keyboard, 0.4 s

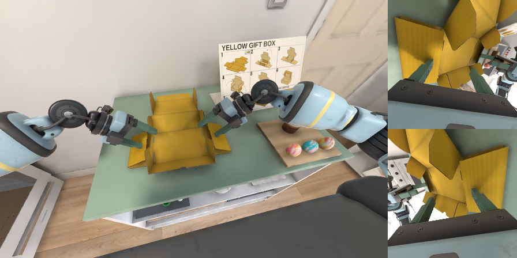R 60 378 317, -71 70 -11, 69 71 11, 88. L -170 381 275, 69 71 14, 70 -70 12, 88. Base. Head -12 50. Camera 452, 0 77 64, 100 0 0

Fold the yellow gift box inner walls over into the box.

R> d24 r14 w5 i3 l23 x1 L> a26 r16 s3 k4 j23
